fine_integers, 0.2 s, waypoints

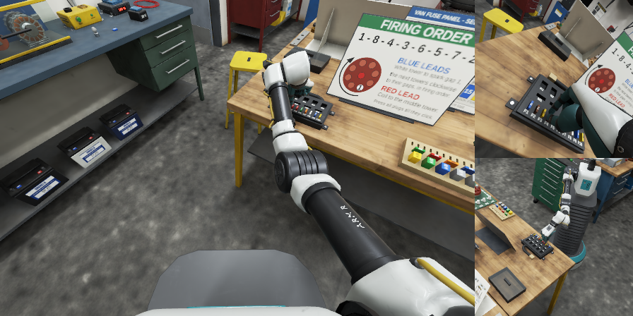R 721 -231 67, 4 -3 -100, 83 -55 5, 0, tips 15 40 124, 17 52 125, 6 44 66, -10 40 59, -21 40 53. Base. Camera 103 -4 530, 59 -1 -81, -1 -100 0
72067,-23078,6687,27286,14601,353,0,1494,3954,12379,1676,5243,12477,628,4389,6615,-958,4012,5912,-2135,3994,5326,0,0,0

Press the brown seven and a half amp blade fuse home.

72510,-21562,6792,27280,14590,344,0,1501,3808,12442,1616,5586,12586,625,4398,6972,-963,3978,6300,-2130,3930,5565,-4,10,2
